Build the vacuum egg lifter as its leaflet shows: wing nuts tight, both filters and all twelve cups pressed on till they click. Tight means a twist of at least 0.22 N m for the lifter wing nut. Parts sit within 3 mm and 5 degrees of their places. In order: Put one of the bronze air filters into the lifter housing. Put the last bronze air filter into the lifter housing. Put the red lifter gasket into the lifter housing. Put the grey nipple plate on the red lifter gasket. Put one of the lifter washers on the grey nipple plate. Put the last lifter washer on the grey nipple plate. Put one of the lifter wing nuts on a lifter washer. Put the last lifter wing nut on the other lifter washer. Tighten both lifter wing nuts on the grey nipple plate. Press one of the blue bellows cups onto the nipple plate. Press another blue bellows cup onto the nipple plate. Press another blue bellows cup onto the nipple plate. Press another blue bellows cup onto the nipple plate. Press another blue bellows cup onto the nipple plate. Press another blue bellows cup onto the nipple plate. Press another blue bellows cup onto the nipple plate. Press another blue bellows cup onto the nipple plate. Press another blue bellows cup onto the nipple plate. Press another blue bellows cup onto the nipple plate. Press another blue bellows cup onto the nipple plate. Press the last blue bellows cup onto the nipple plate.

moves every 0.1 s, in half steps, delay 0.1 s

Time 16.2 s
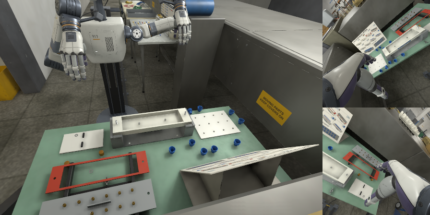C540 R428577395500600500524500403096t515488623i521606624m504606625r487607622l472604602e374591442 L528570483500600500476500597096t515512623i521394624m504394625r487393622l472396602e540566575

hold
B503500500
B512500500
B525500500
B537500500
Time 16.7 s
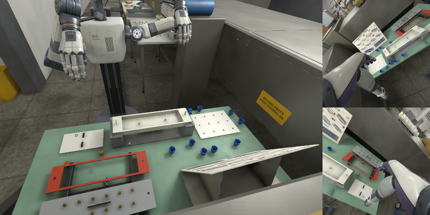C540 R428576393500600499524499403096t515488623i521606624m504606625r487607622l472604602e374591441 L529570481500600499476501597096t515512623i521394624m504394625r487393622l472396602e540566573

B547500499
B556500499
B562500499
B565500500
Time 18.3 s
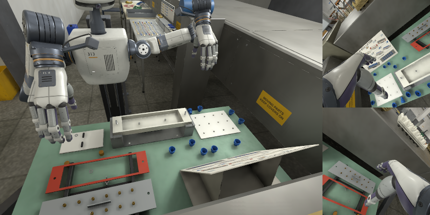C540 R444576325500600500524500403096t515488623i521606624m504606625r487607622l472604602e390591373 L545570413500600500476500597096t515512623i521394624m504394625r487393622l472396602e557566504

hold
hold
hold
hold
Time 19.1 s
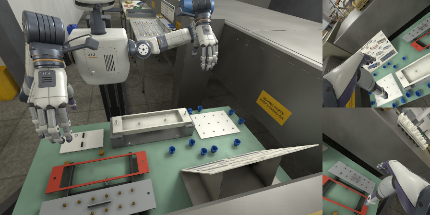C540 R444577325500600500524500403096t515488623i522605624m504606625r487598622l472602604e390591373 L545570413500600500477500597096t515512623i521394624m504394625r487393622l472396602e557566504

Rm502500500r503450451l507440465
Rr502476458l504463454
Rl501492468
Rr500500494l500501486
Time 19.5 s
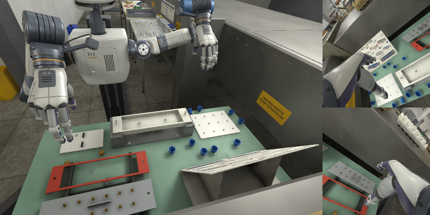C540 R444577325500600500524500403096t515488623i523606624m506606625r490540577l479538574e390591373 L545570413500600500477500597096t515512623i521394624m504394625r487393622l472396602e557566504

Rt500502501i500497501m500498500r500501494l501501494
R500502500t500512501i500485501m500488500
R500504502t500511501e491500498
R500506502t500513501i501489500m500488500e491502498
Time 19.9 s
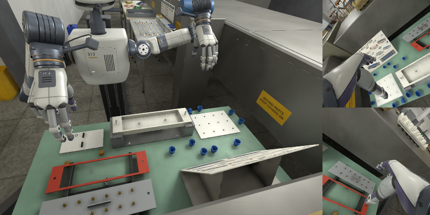C540 R444577325500600500524500403087t515495624i523595626m506599625r490540567l479539559e390591373 L545570413500600500477500597096t515512623i521394624m504394625r487393622l472396602e557566504

Rt500512500i501490500m500488500e491498498
Rt500512500i500489500m500488500
Rt500511500i500489500m500488500
Rt500511500i500488500m500488500
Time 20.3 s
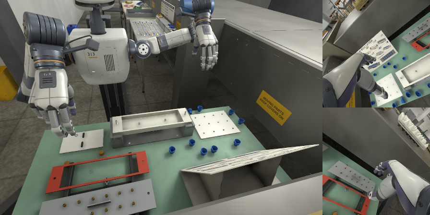C540 R444577325500600500524500403058t515510625i524581626m506584625r490540566l479539559e389590373 L545570413500600500476500597096t515512623i521394624m504394625r487393622l472396602e557566504

Rt500510500i500489500m500488500
R499510504500496500500t500509500i500494500m500495500
R496522511500490500500t500503500i500497500m500495500e474512494
R494544520500482500500t500503500e449528492
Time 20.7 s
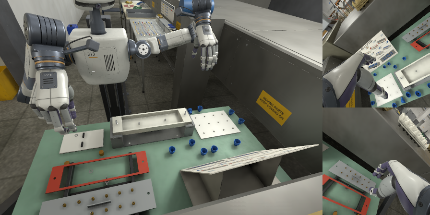C540 R444578325500600500524500403036t515521625i524570626m506572625r490540566l479539559e388591373 L545570413500600500477500597096t515512623i521394624m504394625r487393622l472396602e557566504

R492564529500474500500t500504499i500496499m500496499e430540492
R492584537500466500500t500502500i500500499m500499500e419548495
R491592541502464500500t500501500i500501500e416556501
R492596545502462500500e428566509
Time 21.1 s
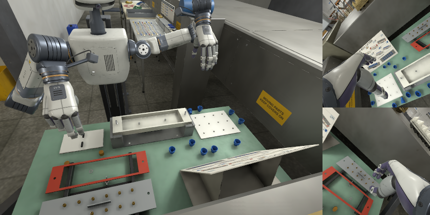C540 R443592332500600499543499410029t515524624i524568625m506569625r490540566l479539559e376598371 L545570413500600500477500597096t515512623i521394624m504394625r487393622l472396602e557566504

R492598545502460500500
R492598545502460500500
R492594543502462500500
R490596545502460500500
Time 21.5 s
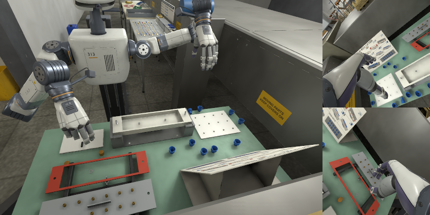C540 R441611340500600500565500424030t515524624i524570625m506569625r490540566l479539559e364612374 L545570413500600500477500597096t515512623i521394624m504394625r487393622l472396602e557566504

R490596544500460500500
R490598544500460500500
R492594543500462500500
R492596545502462500500
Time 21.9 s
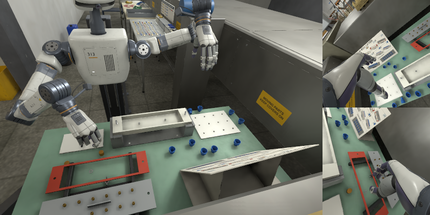C540 R439630349499600500583500444030t515524624i524570625m506569625r490540566l479539559e354626380 L545570413500600500477500597096t515512623i521394624m504394625r487393622l472396602e557566504

R492594543502462500500
R493592541500464500500
R494582534500470498500
R495564522500480498500
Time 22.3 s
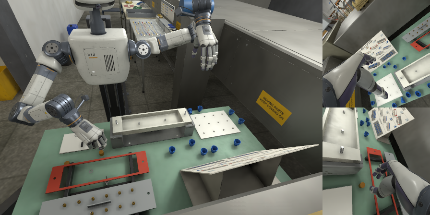C540 R438648357500600500594500467030t515524624i524570625m506569625r490540566l479539559e347635388 L545570413500600500477500597096t515512623i521394624m504394625r487393622l472396602e557566504

R498546511
R500524502
R500510500
hold
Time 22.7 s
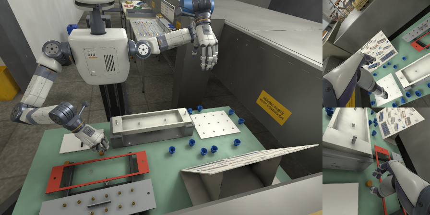C540 R438656360500600499596499473030t515524624i524570625m506569625r490540566l479539559e344639392 L545570413500600500477500597096t515512623i521394624m504394625r487393622l472396602e557566504

hold
R498510500
R498520500502500501500
R498530500
R500534498
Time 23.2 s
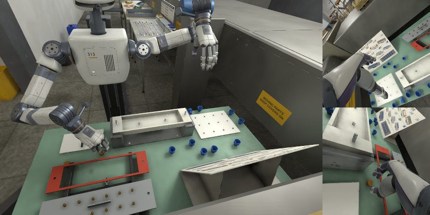C540 R437658360500600500596500472030t515524624i524570625m506569625r490540566l479539559e343640393 L545570413500600500477500597096t515512623i521394624m504394625r487393622l472396602e557566504

R498534500
R498528500
R500516500
hold
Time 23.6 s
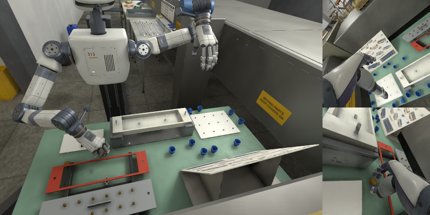C540 R437664360500600501596500473030t515524624i524570625m506569625r490540566l479539559e343642395 L545570413500600500477500597096t515512623i521394624m504394625r487393622l472396602e557566504

hold
Rt500506500i500494500m500494500
Rt500503500i500497500m500499500
Rt500509498i499496499m500496498r500500498l500500499
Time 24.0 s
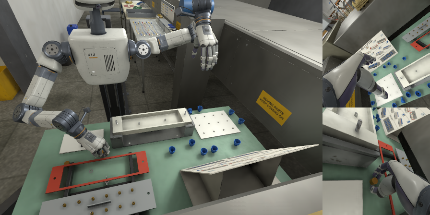C540 R437665360500600501596500472025t515527625i524567626m506566626r490540566l479539559e343642395 L545570413500600500477500597096t515512623i521394624m504394625r487393622l472396602e557566504

Rt500505500i500494500m500495500r500500499l500500501
Ri500495500m500496500l500500501
Rt500496501i500501500m500497501r500500501
Rt500504499i499498499m500499499
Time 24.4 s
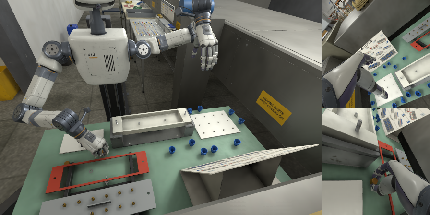C540 R437665360500600500596500472017t515531625i524563626m506563625r490540566l479539560e343642395 L545570413500600500476500597096t515512623i521394624m504394625r487393622l472396602e557566504

Rt501512496i499494498m500496498r500501498l500500498
Rt502517495i499491498m500494497r500500497l501500497
Rt501512496i499493498m500495498r500500497
Ri499492498m500494498r500500497l501501497
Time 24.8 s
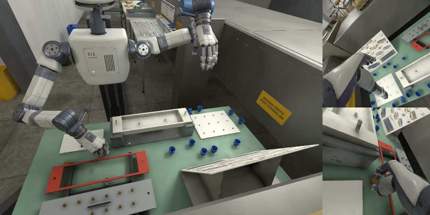C540 R437665360500600501596500472014t515533624i524562625m506562625r490540564l479539558e343642395 L545570413500600500477500597096t515512623i521394624m504394625r487393622l472396602e557566504

Rt501512497r500500497
Rr500500497l501500498
Rt501513496r500500497l500500498
Rt502514495l500500498
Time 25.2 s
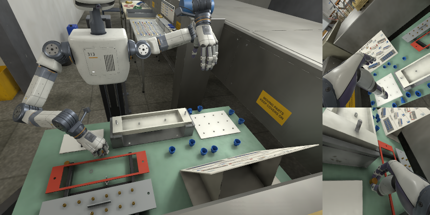C540 R437665359500600501596500472014t515532624i524561625m506561625r490540560l479540555e343642395 L545570413500600500477500597096t515512623i521394624m504394625r487393622l472396602e557566504

Rm500494497r500501497l500500498
R500492500t502515495i498491497l500501498
R500478500m500493497
R502452501r500501499
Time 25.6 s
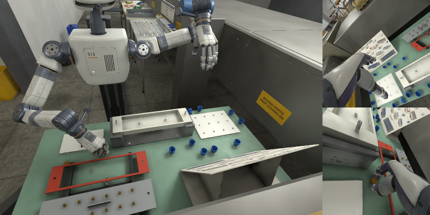C540 R437665360500600501596500472014t515533624i524562625m506561624r490541558l479540552e343642395 L545570413500600500477500597096t515512623i521394624m504394625r487393622l472396602e557566504

R507424503l500501499
R519402510
R535394518500498500500t502516495i499490497r499501499
R557404532500496500500t502517494m499493497
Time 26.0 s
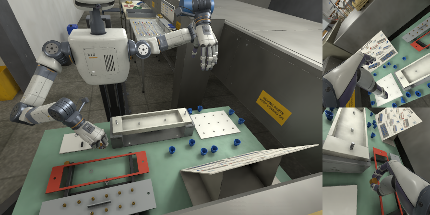C540 R439649361500600500596500472014t515533624i524562625m507561624r490542557l478541551e345638390 L545570413500600500477500597096t515512623i521394624m504394625r487393622l472396602e557566504

R578422541500496500500r500502499
R592448550500494502500i498490496
R601470554500494500500
R606486559500492500500
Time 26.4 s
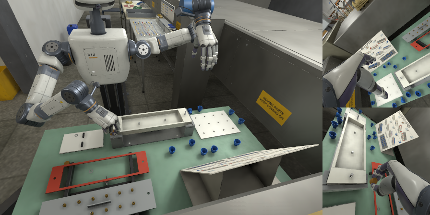C540 R455635369499600500597501476013t515533624i524561625m506561624r490543556l478542551e361631382 L545570413500600500476500597096t515512623i521394624m504394625r487393622l472396602e557566504

R606494559500492500500
R606498559500492500500
R606500559500494498500
R607500561500494498500
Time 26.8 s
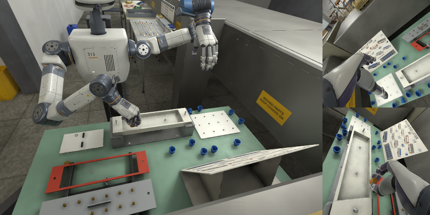C540 R476634381499600501598501481013t515533624i524561625m506561624r490543556l478542551e380629382 L545570413500600500476500597096t515512623i521394624m504394625r487393622l472396602e557566504

R606500559500494498500e583460505
R609500561500492498500e574430493
R606498559500492498500e569412490
R600506557500494500500e570418500
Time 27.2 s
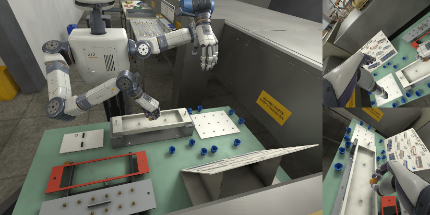C540 R495634391499600500599501485013t515533624i524561625m506561624r490543556l478542551e397621383 L545570413500600500476500597096t515512623i521394624m504394625r487393622l472396602e557566504

R588518549500494500500e562432508
R564528534e543452508
R531534517e515472501
R509530504e497484495
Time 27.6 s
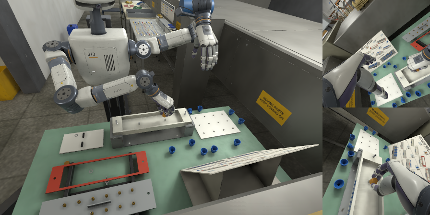C540 R513638402498600500599502489013t515533624i524561625m506561624r490543556l478542551e410607384 L545570413500600500476500597096t515512623i521394624m504394625r487393622l472396602e557566504

R499518496
hold
hold
hold
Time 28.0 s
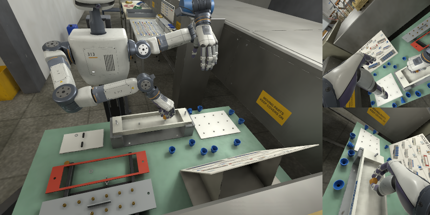C540 R513641402499600500599501489013t515533624i524561625m506561624r490543556l478542551e410605383 L545570413500600500477500597096t515512623i521394624m504394625r487393622l472396602e557566504

R500504500e498498499
R501510498e497490497
R503512497i497489496m500493498e499484496
R503512497e499484496
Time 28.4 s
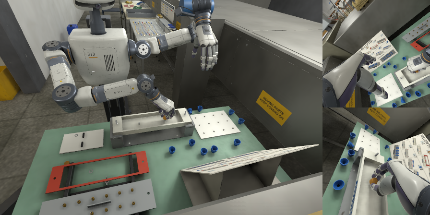C540 R513642401499600500599501489013t515533624i524561625m506561624r490543556l478542551e410604383 L545570413500600500477500597096t515512623i521394624m504394625r487393622l472396602e557566504

R501512498e497490497
R500512500e495494497
R500508500e498496499
Re498496499
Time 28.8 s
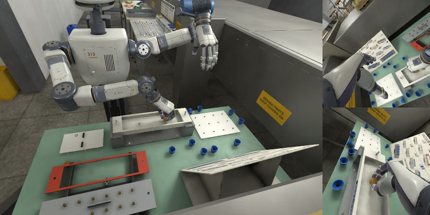C540 R514645401499600500599501489013t515533624i523562625m506561625r490543556l478542551e410602382 L545570413500600500477500597096t515512623i521394624m504394625r487393622l472396602e557566504

hold
hold
R500500500
R500502500t503527489i498483494m500489495r500499501
R500508500t505535483i497479491m499484492
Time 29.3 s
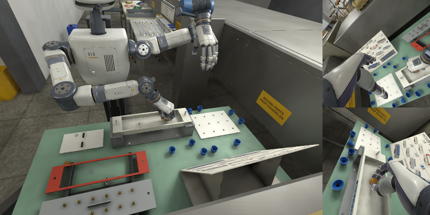C540 R514645401499600500599501489013t515533624i523562625m506561625r490543556l478542551e410602382 L545570413500600500477500597096t515512623i521394624m504394625r487393622l472396602e557566504

R500510502t505536482i497478491
Rt505537481i497478490m500483491r499501500
R500510500500500500500
R500516500i495480491
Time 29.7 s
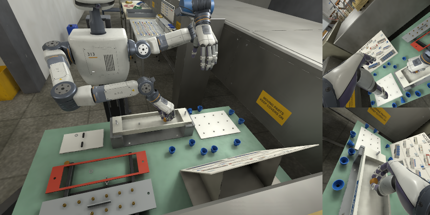C540 R514645401500600500599500489011t515534623i525559625m505560625r490543556l478542551e410602382 L545570413500600500477500597096t515512623i521394624m504394625r487393622l472396602e557566504

R500522500
R500526500
R500528500t510537481m497481491r500500499
Rt508538480i495483493
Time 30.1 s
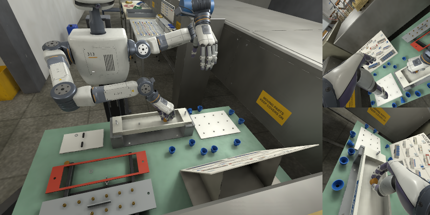C540 R514646401501600500599499489011t512533623i525558624m508561624r489543556l478542551e410603382 L544570413500600500477500597096t515512623i521394624m504394625r487393622l472396602e557566504

hold
hold
hold
R501512496t507530488i497488495m501486494
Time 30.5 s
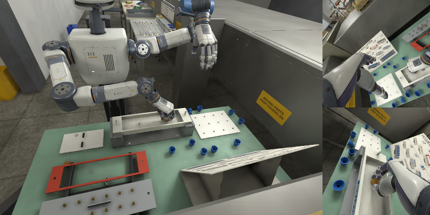C540 R514646402501600500599499489011t510534623i524557624m504561624r490543556l478542551e410603382 L544570413500600500477500597096t515512623i521394624m504394625r487393622l472396602e557566504

R500500498t502511497i499496498m501495498
R501498498t500499500i500501500m500501500
Rt500497500i500502500m499503500
Rt500496499i500504500m499505500
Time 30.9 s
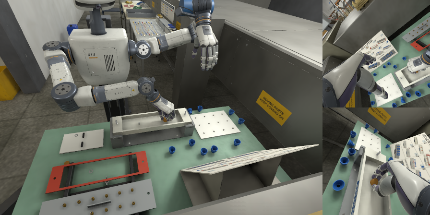C540 R514645402500600500599500489015t510531624i524559624m505562625r490543556l478542551e410602382 L545570413500600500476500597096t515512623i521394624m504394625r487393622l472396602e557566504

Rt503493500i500508500m500508500r500498504l500499504
Rt504494501i500509501m501504501r500499503l500499503
Rt504497501i500506501m502502501r500498507l501498506
R498492500t502499501r500499504l501500503e499482496
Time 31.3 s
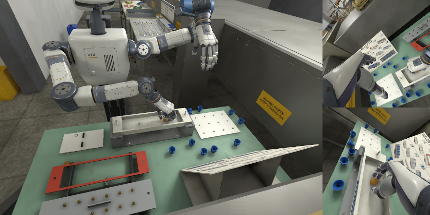C540 R514645401500600500599500489029t513525624i524568625m505569625r490542559l478540554e410602382 L545570413500600500476500597096t515512623i521394624m504394625r487393622l472396602e557566504

R498478500r500500504l500500503e501462494
R488456493500498500500t501500500r500500502l500500502e484450485
R470436485501496498500r500500502e468440477
R443434468501492496500e438440465
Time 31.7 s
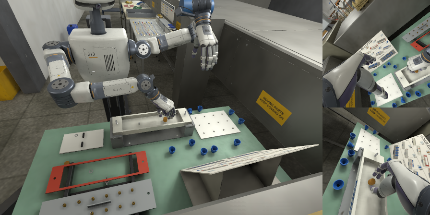C540 R513641401500600500599500490030t514524624i524569625m506569626r490541564l478540558e409596381 L545570413500600500476500597096t515512623i521394624m504394625r487393622l472396602e557566504

R418456456501488494500m500501500r500500501l501500501e406466459
R399486446503486493500r500499501e384502460
R390502442503484493500e375520466
R389510440503484493500e373532477
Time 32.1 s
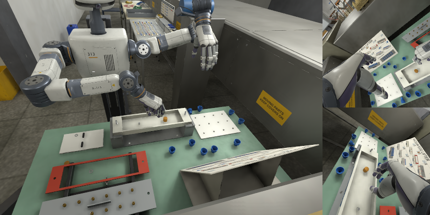C540 R496632392504600501600496498030t515524624i524569625m506570626r490540565l479540559e393589374 L545570413500600500477500597096t515512623i521394624m504394625r487393622l472396602e557566504

R392514441503484493500l500499501e376548488
R392512441503484493500e378544498
R392514441501484494500e384538507
R392512441501484494500e388530514
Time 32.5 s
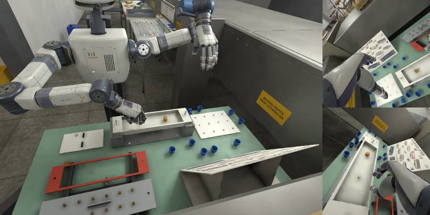C540 R477634382509600503599491507030t515524624i524569625m506570626r490540566l479539560e368597371 L545570413500600500477500597096t515512623i521394624m504394625r487393622l472396602e557566504

R392514441503484493500e396528521
R394512441503484493500e401524525
R391512439503484493500e410522529
R392512441501484494500e419520532
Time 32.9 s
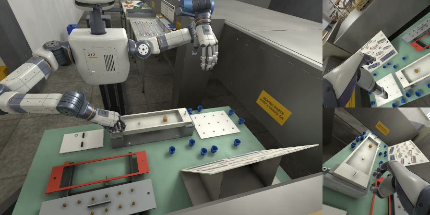C540 R454637369514599505597485519030t515524624i524569625m506570626r490540566l479539560e347603374 L545570413500600500477500597096t515512623i521394624m504394625r487393622l472396602e557566504

R392512441501484494500e426520534
R394512441501484494500e439516531
R393512439503484493500e447510529
R394518441502484491500e455510527
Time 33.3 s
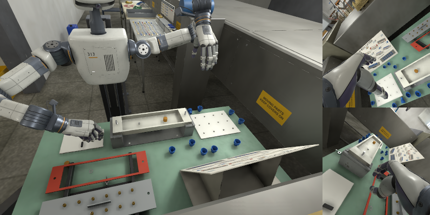C540 R435638359518598506594481528030t515524624i524569625m506570626r490540566l479539560e332606381 L545570413500600500477500597096t515512623i521394624m504394625r487393622l472396602e557566504

R394524443502484491500
R410544451501486494500
R436570464500490498500
R467578481500494500500
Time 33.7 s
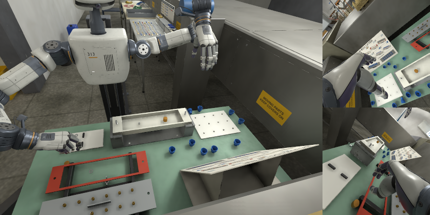C540 R413645347524597510589474538030t515524624i524569625m506570626r490540566l479539560e324609386 L545570413500600500477500597096t515512623i521394624m504394625r487393622l472396602e557566504

R486564491
R498538499
R500518500
hold
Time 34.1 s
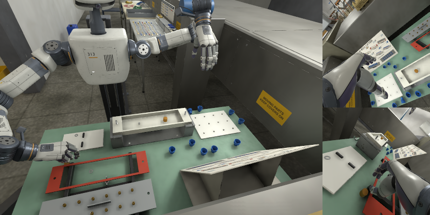C540 R410656345523597511588474539030t515524624i524569625m506570626r490540566l479539560e325614387 L545570413500600500477500597096t515512623i521394624m504394625r487393622l472396602e557566504

hold
hold
R500506500
R500514500
R500522500e500500500
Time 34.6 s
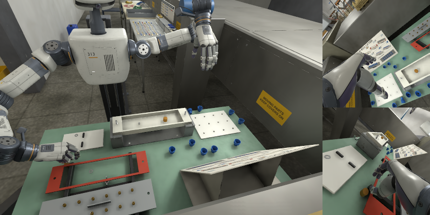C540 R410657345523597510588475539030t515524624i524569625m506570626r490540566l479539560e325615387 L545570413500600500477500597096t515512623i521394624m504394625r487393622l472396602e557566504

R498520500
R495512505500500502500
R494506510
R493502512
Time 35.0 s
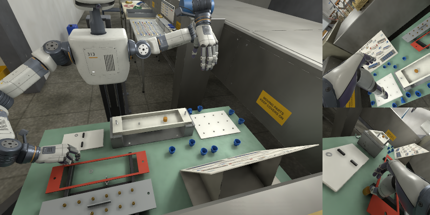C540 R410660346523597510589475539030t515525624i524569625m506570626r490540566l479539560e325615387 L545570413500600500477500597096t515512623i521394624m504394625r487393622l472396602e557566504

R491500512
R494496508
R497490503
R500484500
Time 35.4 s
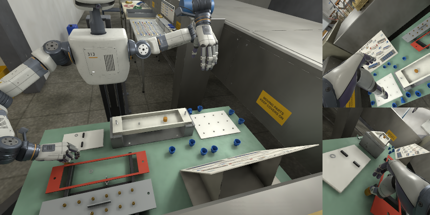C540 R408660348522597510589475539030t515525624i524569625m506570626r490540566l479539560e323615389 L545570413500600500477500597096t515512623i521394624m504394625r487393622l472396602e557566504

R500484500
R500490500
R500496500
hold
